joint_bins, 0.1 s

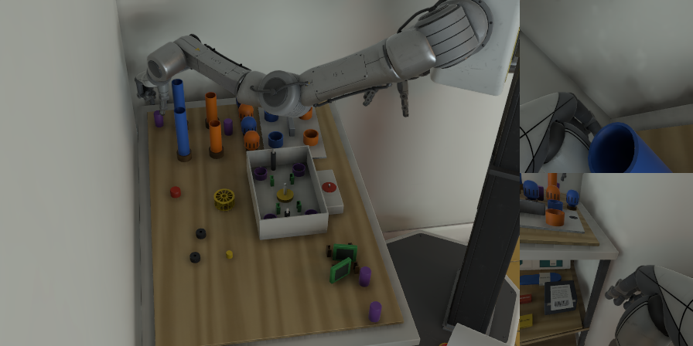R joints -42 19 -27 131 -4 -44 35, 274 -204 779, 5 33 -94, 99 -11 1, 104, tips 9 -10 133, 25 112 135, 7 113 135, -11 113 131. L joints 53 15 -25 48 41 -55 -10, 841 162 880, 0 1 -100, -87 49 1, 26, tips 14 -21 134, 17 -79 135, 7 -47 80, -11 -44 72. Torso joints 817. Base. Camera -49 1509 2079, 29 -68 -68, -92 -39 -1

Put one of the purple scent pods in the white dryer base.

128 128 128 128 128 128 128 255 128 128 128 128 128 128 128 128 128 128 128 128 129 127 128 122 129 133 127 48 129 126 128 129 130 128 128 128 128 128 128 128 128 128 128 128
